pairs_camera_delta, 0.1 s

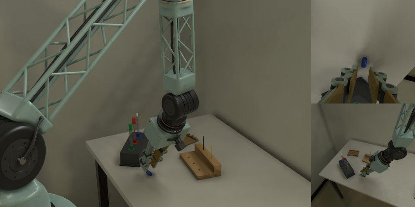R -21 210 1708, -28 62 73, -82 23 -52, 26. Base. Camera 895, -3 -92 -38

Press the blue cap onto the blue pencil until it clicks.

position x=+0 y=+6 z=+2 rotation rx=-0.2 ry=+0.1 rz=-0.2 | base forward=+0 left=+0 turn_left=+0.0
